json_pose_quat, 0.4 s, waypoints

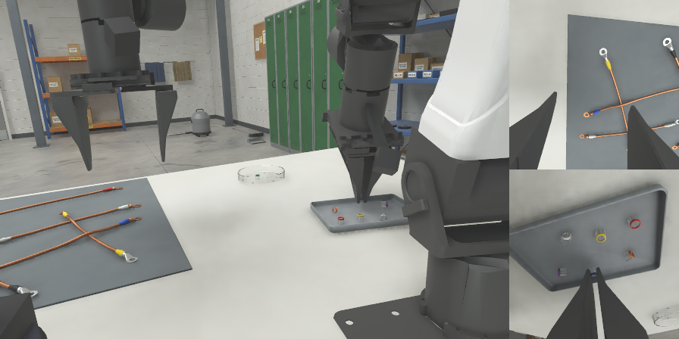R 289 -333 874, 34 -6 -94, 16 99 0, 7. L 270 -35 964, -2 -1 -100, -8 100 -1, 75. Camera -141 -97 1042, 95 -19 -26, -21 -98 -6
{"right": {"position": [0.289, -0.333, 0.874], "rotation": [0.176, 0.079, 0.981, -0.016], "gripper": 0.007}, "left": {"position": [0.270, -0.035, 0.964], "rotation": [0.008, 0.039, -0.999, 0.003], "gripper": 0.075}}

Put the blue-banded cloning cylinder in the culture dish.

{"right": {"position": [0.289, -0.333, 0.888], "rotation": [0.177, 0.078, 0.981, -0.016], "gripper": 0.000}, "left": {"position": [0.269, -0.035, 0.964]}}
